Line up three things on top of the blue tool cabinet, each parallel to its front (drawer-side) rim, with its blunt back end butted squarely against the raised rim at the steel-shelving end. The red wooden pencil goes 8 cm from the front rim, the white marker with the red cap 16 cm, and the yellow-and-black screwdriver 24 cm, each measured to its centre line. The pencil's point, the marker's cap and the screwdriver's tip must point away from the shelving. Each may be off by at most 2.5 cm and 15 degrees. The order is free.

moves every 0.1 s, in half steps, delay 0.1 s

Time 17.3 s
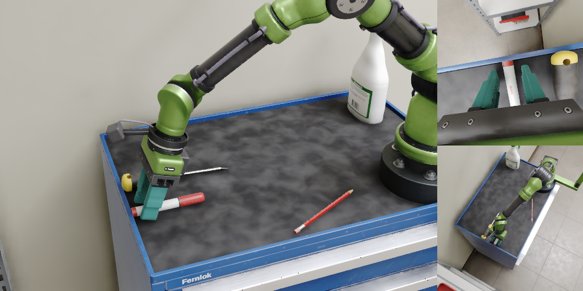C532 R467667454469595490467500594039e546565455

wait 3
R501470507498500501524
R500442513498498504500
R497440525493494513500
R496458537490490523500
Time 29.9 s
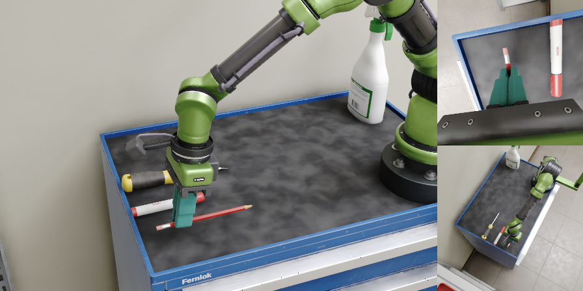C532 R483662438485599495467500594005e553560450

hold
hold
R495516497
R489530496
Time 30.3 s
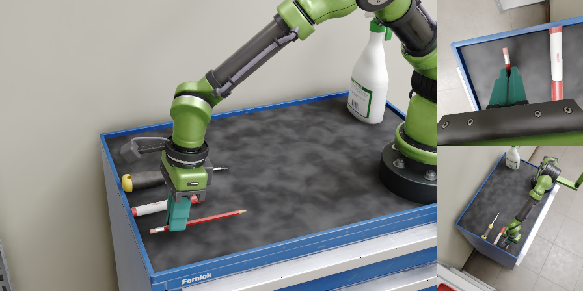C532 R482663438485599495467500594005e553561450

R483528495
R482514494
R489504496
R496500498
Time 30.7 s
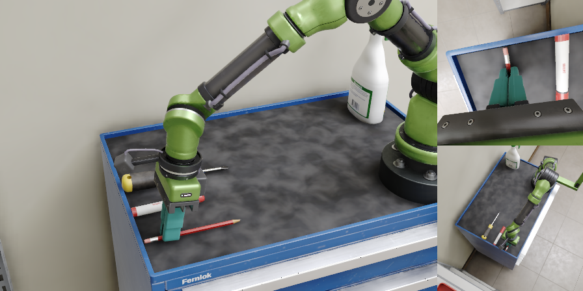C532 R479667437485599495467500594005e549565449

hold
hold
R500500500500500500523
hold
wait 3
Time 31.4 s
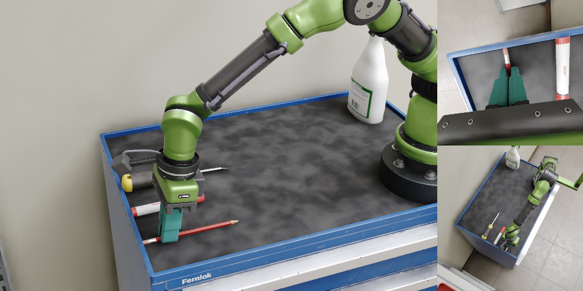C532 R479667437485599495467500594028e549565449

R500500500
hold
hold
hold
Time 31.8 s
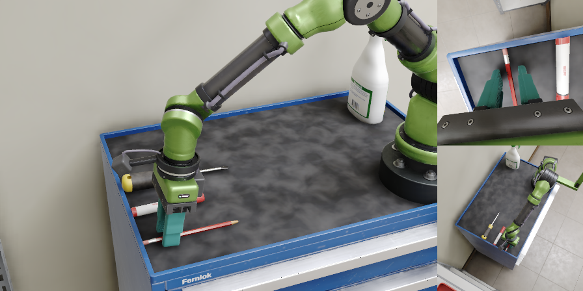C532 R479667437485599495467500594028e549565449

hold
R496474498500500500518
R492452496500500503500
R485450494496500514500
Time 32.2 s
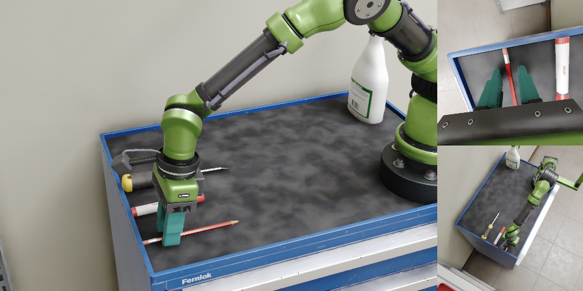C532 R478664436485599495467500594028e551563449

R481466492490498526500
R477476487488498533500
R474480487488498533500
R472482487488498533500
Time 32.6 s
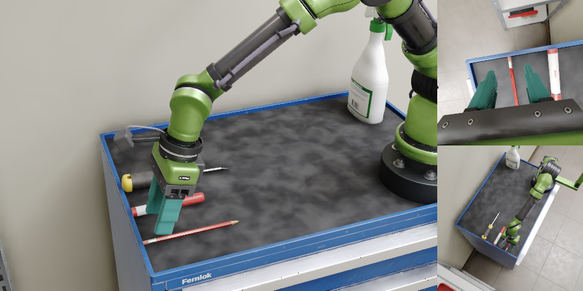C532 R474657434467594488466500594046e555557453

R472486487489498534500
R470488485487498536500
R470490485486498534500
R469492486489498531500
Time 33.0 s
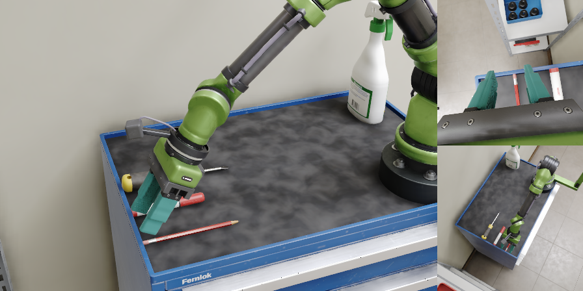C532 R468654431445581479465500593046e554555461

R469492486490498529500
R480494491494498518500
R492496496
hold
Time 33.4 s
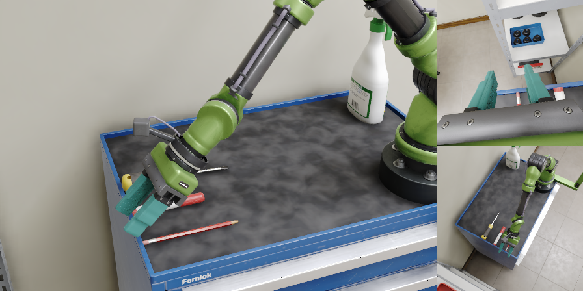C532 R463653429433570474464500593046e550557469

hold
R526480510500500500524
R553458519
R571444525
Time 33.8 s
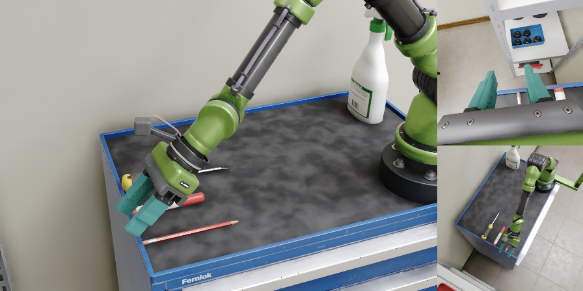C532 R466650430433570474463500593046e555552471

R577442526500500497500
R571446525
R557456521500500497500
R534476511
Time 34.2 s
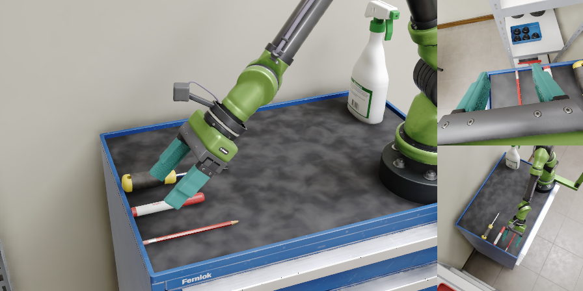C532 R481638436434570474464500593070e571543475

R512492503
hold
hold
hold
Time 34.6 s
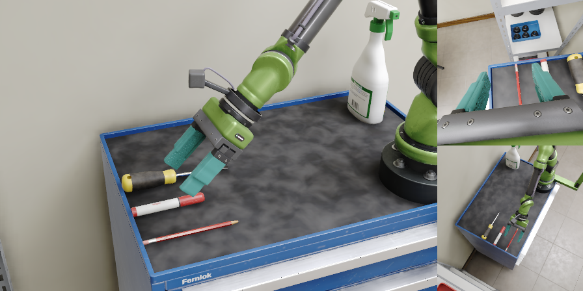C532 R484636436434571474463500593070e573542475

hold
hold
hold
hold
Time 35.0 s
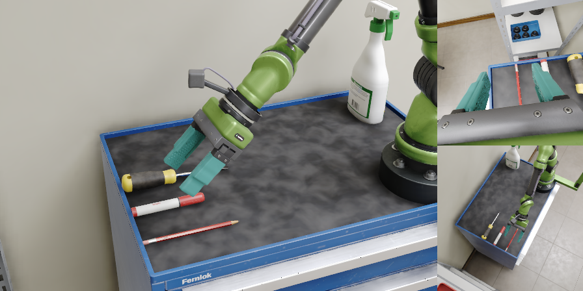C532 R484636436434571474463500593070e573542475

hold
hold
hold
hold
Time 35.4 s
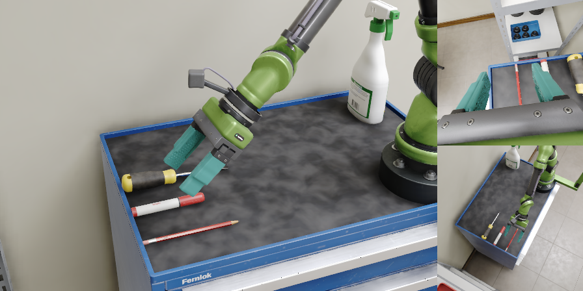C532 R484636436434571474463500593070e573542475

done
